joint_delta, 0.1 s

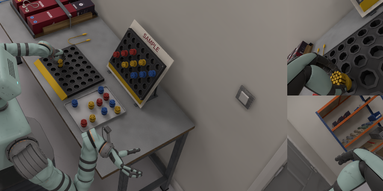R joints 23 17 5 144 82 123 -114, 387 -422 1234, 89 -45 -8, -46 -89 0, 81, tips 13 -10 103, 18 89 104, 3 90 105. L joints 7 65 -18 92 50 -58 67, 451 515 861, 3 1 -100, -90 -44 -3, 22, tips 13 -21 104, 19 -56 105, 5 -56 105. Torso joints 318. Base. Camera -73 -952 2491, 40 49 -78, 85 -52 11

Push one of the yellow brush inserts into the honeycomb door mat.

L496496499502491500504485t501485496i500509497m500507497 B500500500
